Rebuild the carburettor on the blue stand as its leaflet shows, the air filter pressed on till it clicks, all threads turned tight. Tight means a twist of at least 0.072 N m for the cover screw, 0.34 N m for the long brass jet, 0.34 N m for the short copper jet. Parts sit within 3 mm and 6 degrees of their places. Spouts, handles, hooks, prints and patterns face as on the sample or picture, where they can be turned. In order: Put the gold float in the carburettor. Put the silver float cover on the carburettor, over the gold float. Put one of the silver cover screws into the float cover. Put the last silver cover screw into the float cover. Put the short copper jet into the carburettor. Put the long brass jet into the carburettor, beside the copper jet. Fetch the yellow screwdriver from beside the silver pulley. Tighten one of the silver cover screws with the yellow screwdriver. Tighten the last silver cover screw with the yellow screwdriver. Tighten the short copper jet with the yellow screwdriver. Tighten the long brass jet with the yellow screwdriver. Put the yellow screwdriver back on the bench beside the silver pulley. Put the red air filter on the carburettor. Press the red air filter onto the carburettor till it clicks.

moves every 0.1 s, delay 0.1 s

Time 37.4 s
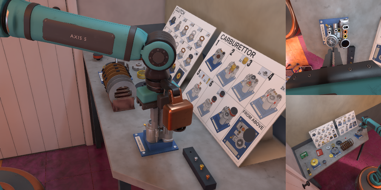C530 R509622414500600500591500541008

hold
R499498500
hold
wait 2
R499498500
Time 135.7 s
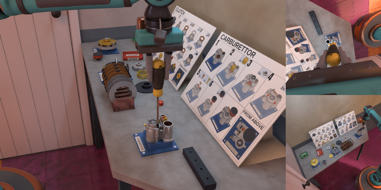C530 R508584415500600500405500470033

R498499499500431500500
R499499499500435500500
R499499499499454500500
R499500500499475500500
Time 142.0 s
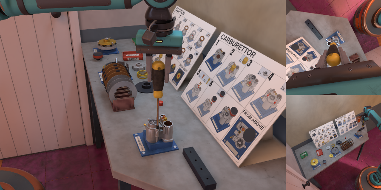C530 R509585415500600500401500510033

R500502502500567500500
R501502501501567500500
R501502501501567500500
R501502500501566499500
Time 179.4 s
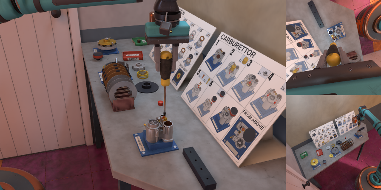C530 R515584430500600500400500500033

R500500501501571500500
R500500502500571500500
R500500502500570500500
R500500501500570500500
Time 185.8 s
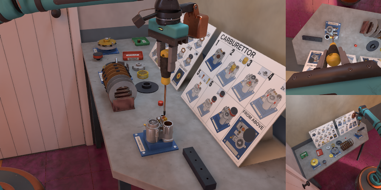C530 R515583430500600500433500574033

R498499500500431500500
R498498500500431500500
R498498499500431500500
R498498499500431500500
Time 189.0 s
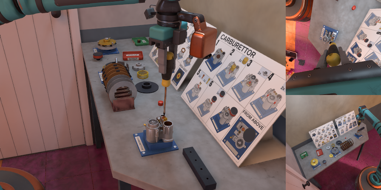C530 R516584430500600500568500574033

R498495501500456499500
R498497501500438500500
R498499502500433500500
R498499501500432500500
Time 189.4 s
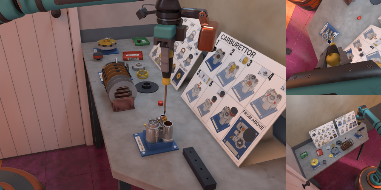C530 R516583430500600500526500597033

R497498501500432500500
R497498501500431500500
R497498501500431500500
R497499500500431500500
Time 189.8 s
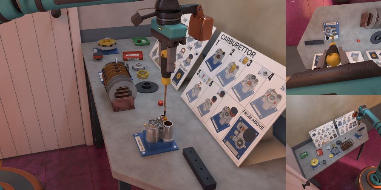C530 R515583430500600500449500586033

R497499500500431500500
R498499499500431500500
R498499500500431500500
R498499499500431500500
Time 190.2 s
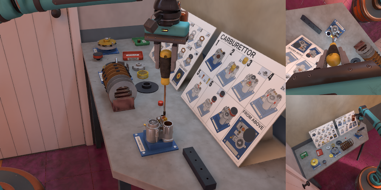C530 R515583430501600500403501523033

R498499499499431500500
R499498499499431500500
R499498499499435500500
R499499500500453500500
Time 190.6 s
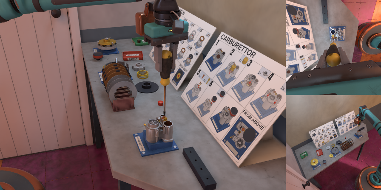C530 R514583429501600500416501446033

R499501500
R499502500500492500500
R499503500
R499502500
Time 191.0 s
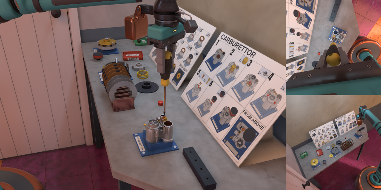C530 R515584429501600500437501422033

hold
hold
R499500501500522500500
R499500501500545500500
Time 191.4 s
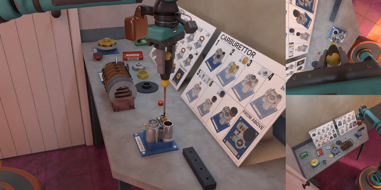C530 R515584429501600500437501423033

R499500502500564500500
R499500502500569500500
R499500502500570500500
R499500502501570500500
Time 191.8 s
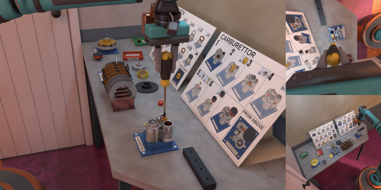C530 R515584430500600500402500480033

R500500501501570500500
R500500501501570500500
R500500501501570500500
R500500501500571500500
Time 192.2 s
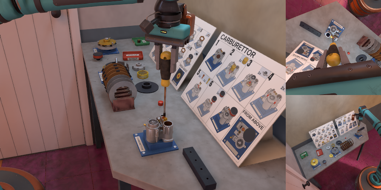C530 R515584430500600500418500557033

R500500501500571500500
R500500501500570500500
R500500501500570499500
R500499500500570499500
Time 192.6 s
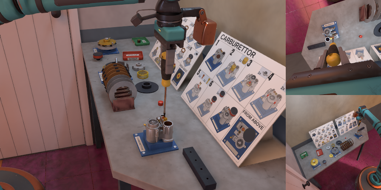C530 R516584430500600499485500599033

R500499500501570499500
R500499500501566499500
R499496500500546499500
R499494501500520499500
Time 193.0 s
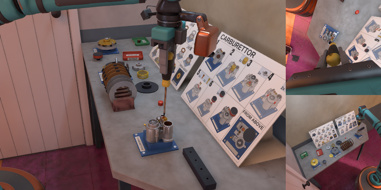C530 R516584429500600500560500580033

R499493501500484499500
R498495501500456499500
R498497501500438500500
R497498502500433500500
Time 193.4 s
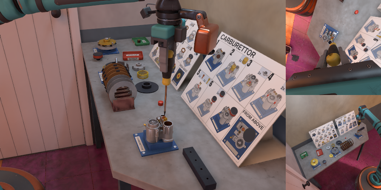C530 R516583430500600500545500590033

R498498501500432500500
R497499501500432500500
R497499501500431500500
R497499501500431500500
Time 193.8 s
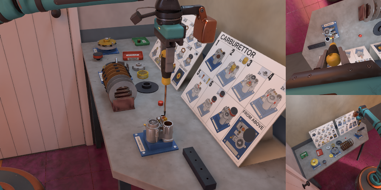C530 R515583430500600500467500595033

R497498500500431500500
R498498500500431500500
R498499499500431500500
R498499499500431500500
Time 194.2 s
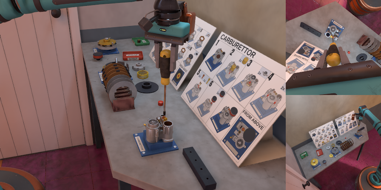C530 R515583430501600500409501542033

R498499499500431500500
R498498499500431500500
R499499499499431500500
R499499499499435500500
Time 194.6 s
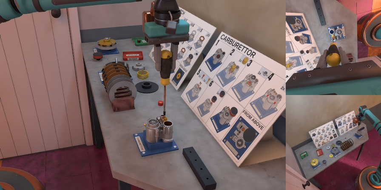C530 R514583430501600501407501464033

R499500499499453500500
R499500500
R499502500
R499503501
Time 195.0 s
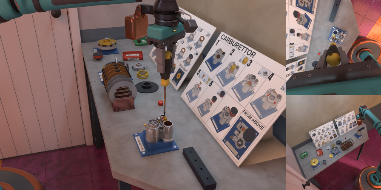C530 R515584429501600500436500423033

R498502501500500500500
R499502501
hold
hold
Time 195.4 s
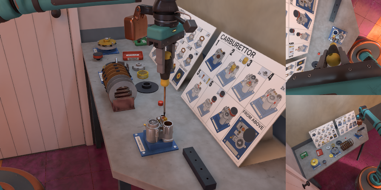C530 R514584429501600500437500422033

R499499500
R499496500
hold
R498496501
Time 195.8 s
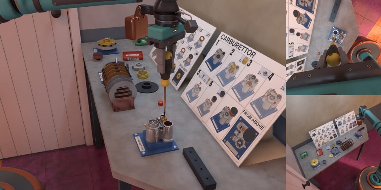C530 R515584429500600500437500422033

R498500501500500500500
R498504501
hold
hold
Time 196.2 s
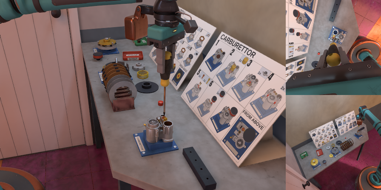C530 R514584429500600500437500422033

hold
R499500501500522500500
R499500501500545500500
R499500501500564500500
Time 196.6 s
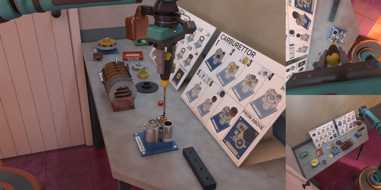C530 R514584429501600500429500430033

R499500501501569500500
R499500501501570500500
R500500501500570500500
R500500501500570500500
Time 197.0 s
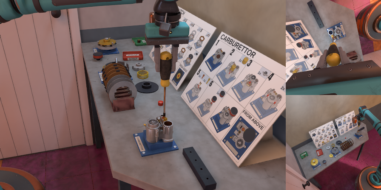C530 R515584430500600500400500501033

R500500501500570500500
R500500501500570500500
R499500501500570500500
R500500501500570500500
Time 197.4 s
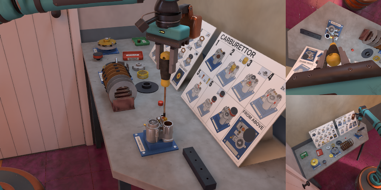C530 R515584430500600500432500573033

R499500500500570500500
R499500500500570500500
R499500500500570500500
R499499500500570500500
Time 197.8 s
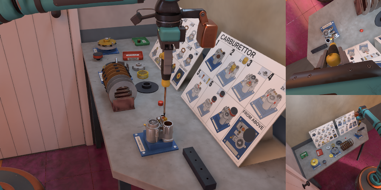C530 R515584430500600500506500600033

R499499500500566500500
R499496500500546500500
R499494500500519500500
R499493501500483500500
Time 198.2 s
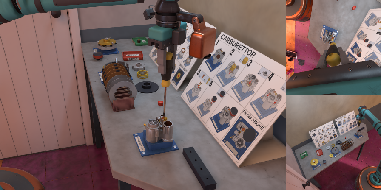C530 R515584429500600500568500574033

R498495501500456500500
R498497501500439500500
R498498501500433500500
R498498501500432500500
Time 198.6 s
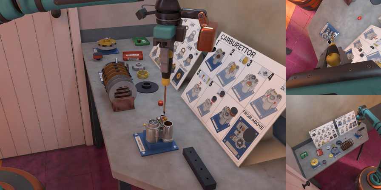C530 R515583430500600500526500596033

R498499501500431500500
R498499501500431500500
R498499501500431500500
R498498501500431500500
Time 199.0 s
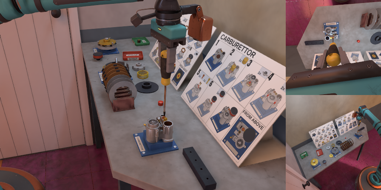C530 R515583430500600500449500586033

R498499500500431500500
R498499500500431500500
R498499500500431500500
R498498500500431500500
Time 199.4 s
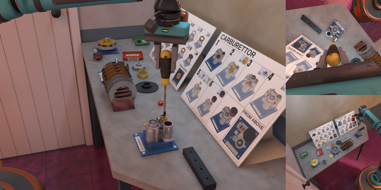C530 R515583430501600500403501523033

R498498499500431500500
R498499499499431500500
R499499499499435500500
R499500500499454500500
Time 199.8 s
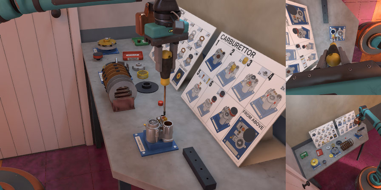C530 R514583429501600500416501446033

R499500500500475501500
R499502500
R499503500
hold
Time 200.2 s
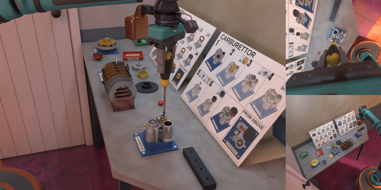C530 R515584429500600500437500422033

hold
hold
R499499501
R499496501
hold
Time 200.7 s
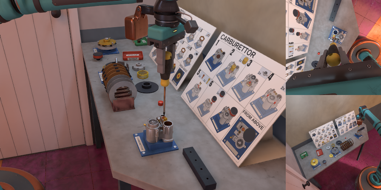C530 R515584429500600500437500422033

R499496500
R499500500
R499504500
hold
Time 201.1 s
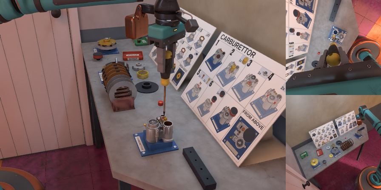C530 R515583429500600500437500422033

hold
hold
hold
R499500501500522500500
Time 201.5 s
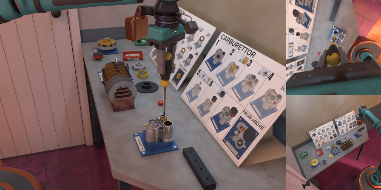C530 R515584429500600500437500422033

R499501501500544500500
R499501501500563500500
R499501501500568500500
R500501501500569500500
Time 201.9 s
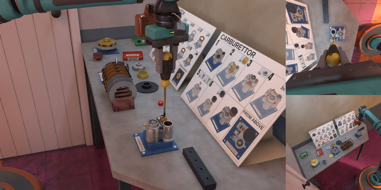C530 R515584430500600500408500461033

R500501501500569500500
R500501501500570500500
R500501501500570500500
R500501501500570500500
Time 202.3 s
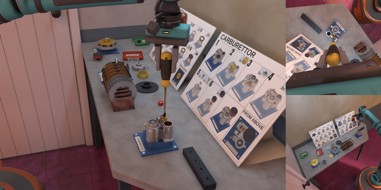C530 R515584430500600500408500539033

R500501500500569500500
R500501500500569500500
R499501500500569500500
R499501500500570500500
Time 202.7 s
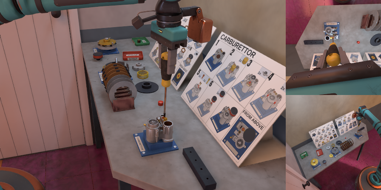C530 R516585430500600500464500593033

R499501500500568499500
R499501500500557500500
R500501500500544500500
R500501500500531500500
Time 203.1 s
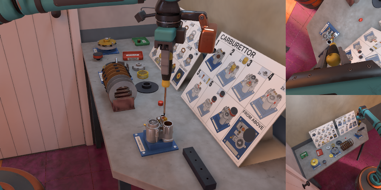C530 R515585429500600500535500594033

R499501500500524500500
R499501501500518499500
R499501501500515499500
R499501501500512500500
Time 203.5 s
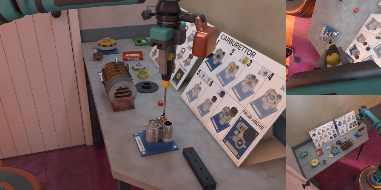C530 R515585429500600500559500581033

R500501500501511500500
R499501500501508500500
hold
R499501501500503499500
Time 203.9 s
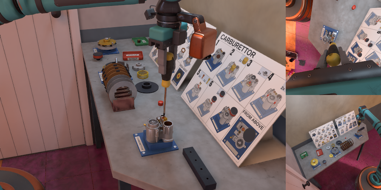C530 R516585429500600500567500575033

R499501501500503500500
R500501501500503500500
hold
R499501500501503500500
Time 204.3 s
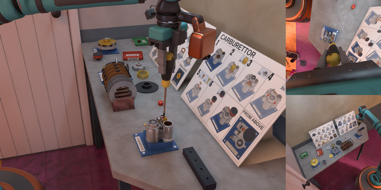C530 R516585429500600499568501573033

R499501500501503499500
hold
R499501501500504499500
hold
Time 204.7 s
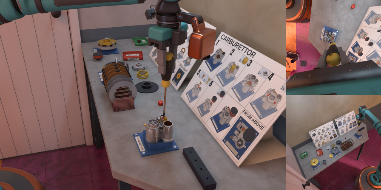C530 R516585429500600500569500573033

R499501501500504500500
R499498500500500500500
hold
hold
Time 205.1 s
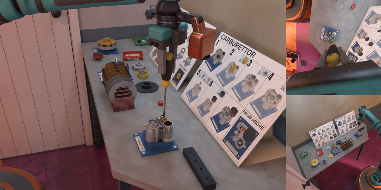C530 R516585429500600499568501573033

hold
hold
R498496500
R498494500501500500500
R498491500501493500500
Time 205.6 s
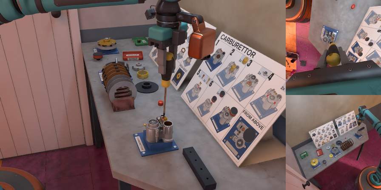C530 R516585429500600500568500573033

R499488499500486500500
R500490495500479500500
R503496491500475500500
R502499491500466500500
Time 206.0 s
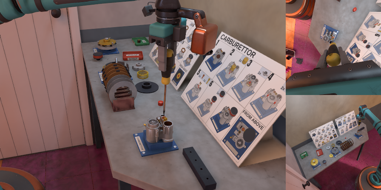C530 R515582429500600500561500579033

R501499495500456499500
R499500500500449499500
R498500501500446499500
R498500501500446500500
